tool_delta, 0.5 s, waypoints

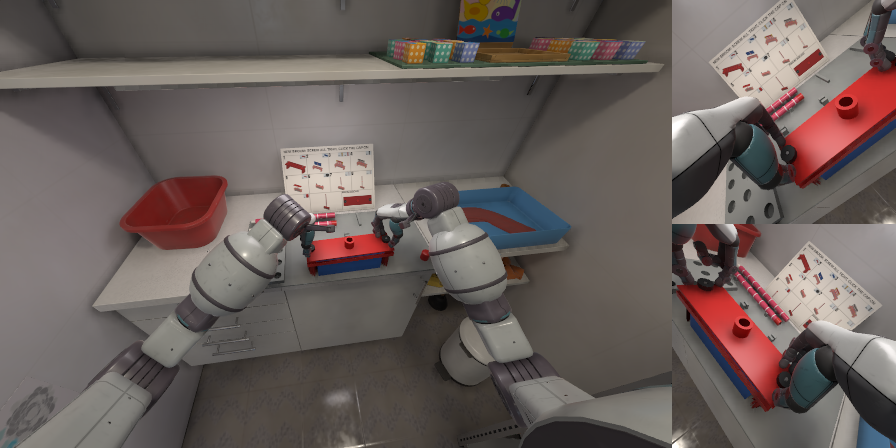R 173 558 547, 0 100 -1, -54 1 84, 39, tips 21 28 153, 30 88 155, 6 88 154. L -93 557 508, -1 100 0, 1 0 -100, 22, tips 22 -28 152, 22 -87 154, 9 -54 92. Base. Head -8 42. Camera 1551, 0 67 74, 100 0 0

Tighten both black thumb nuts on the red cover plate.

R494500500500500500501t500501500i500500500m500500500 L502500500500500506499t500500501i500501501m500499501 B500500500
